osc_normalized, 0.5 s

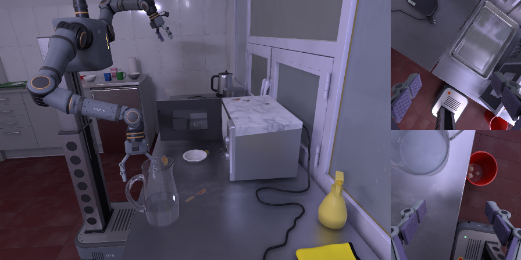R 349 -537 104, 2 -31 -95, -98 -17 4, 93. L 425 343 560, 41 15 -90, 57 -81 12, 106. Camera 570 -1329 597, 0 93 -37, 100 -2 -6

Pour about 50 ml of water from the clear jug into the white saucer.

[-0.223, -0.294, 0.046, -0.256, -0.263, -0.326, 0.26, -0.004, 0.001, 0.001, 0.000, 0.000, 0.000, -1.00]
